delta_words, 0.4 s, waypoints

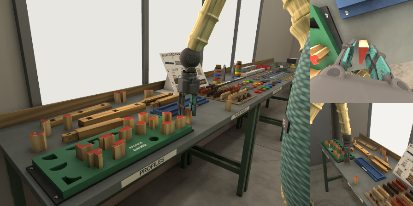R 145 308 882, 0 100 0, 95 0 30, 37. Base. Camera 354, 0 29 96, 100 -1 0

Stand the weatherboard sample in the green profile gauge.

R right 0 close 23 B500500500
